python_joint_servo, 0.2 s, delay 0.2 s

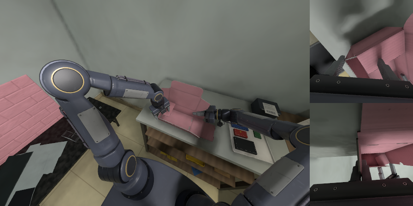R joints 10 50 10 86 46 57 55, 538 -29 50, 1 91 -42, -100 0 -2, 3. L joints 18 15 32 118 -33 42 90, 418 161 76, 23 -15 -96, 81 -53 27, 82. Torso joints 387. Base. Camera 43 34 619, 60 29 -74, 43 -90 0
right.servo_j([0.178, 0.867, 0.171, 1.503, 0.805, 1.000, 0.961])
right.gripper.move(0.003)
left.servo_j([0.308, 0.263, 0.550, 2.068, -0.578, 0.739, 1.578])
left.gripper.move(0.082)
torso.move(0.387)
base.move(0.000, 0.000, 0.000)

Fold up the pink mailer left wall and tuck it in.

right.servo_j([0.169, 0.877, 0.170, 1.494, 0.791, 1.019, 0.966])
right.gripper.move(0.000)
left.servo_j([0.406, 0.274, 0.610, 2.089, -0.502, 0.670, 1.286])
left.gripper.move(0.080)
